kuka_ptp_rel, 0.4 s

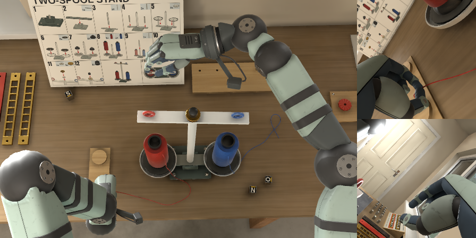R joints 106 12 84 50 13 -62 -81, 571 86 1189, -14 62 -77, 0 78 63, 6, tips 13 26 104, 13 52 105, 5 37 63, -8 34 56. L joints 118 17 16 135 31 51 6, 395 227 808, -1 8 -100, -100 -8 1, 0, tips 14 -34 91, 16 -42 92, 5 -37 59, -8 -34 52. Torso joints 719. Base. Camera 191 34 1935, 35 0 -94, -1 -100 -1

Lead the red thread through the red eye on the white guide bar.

L: PTP_REL {A1 10.04, A2 -3.62, A3 3.13, A4 6.23, A5 5.69, A6 -6.41, A7 8.78}
L: GRIP(0.6)
